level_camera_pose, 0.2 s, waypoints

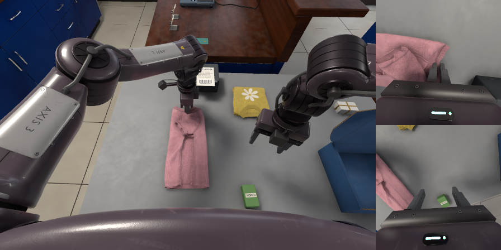R 228 463 228, 0 100 0, 92 0 -39, 69. L -4 592 461, 0 100 0, 0 0 100, 7. Base. Head 0 57. Camera 606, 0 84 54, 100 0 0
R557616307500600500592500461069 L499648365500600500500500600007 B500500500 E500500

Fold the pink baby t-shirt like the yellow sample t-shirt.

L499648365500600500500500600002 B499500500 E499500
